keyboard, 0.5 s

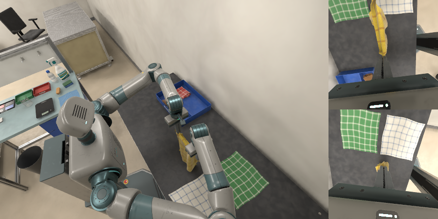R 67 896 384, 0 100 0, -86 1 -51, 2. L -33 894 560, 0 100 0, -86 0 -51, 3. Base. Camera 1150, -10 77 63, 99 13 0

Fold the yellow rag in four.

R> a8 f12 w30 x2 L> a9 f12 w30 z2
